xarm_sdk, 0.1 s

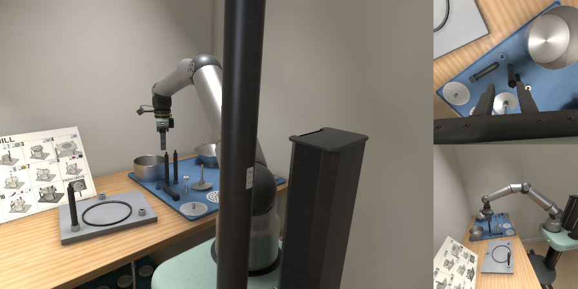R 674 -156 200, 0 0 -100, 87 -50 0, 36. Base. Camera -353 437 567, 72 -63 -29, -65 -76 2
arm.set_servo_cartesian([674.1, -156.5, 200.2, -179.8, -0.1, 59.9])
arm.set_gripper_position(278)
base.move(0.0, 0.0, 0.0)

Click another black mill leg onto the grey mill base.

arm.set_servo_cartesian([679.0, -171.5, 199.1, -180.0, 0.0, 59.9])
base.move(0.0, 0.2, 0.0)
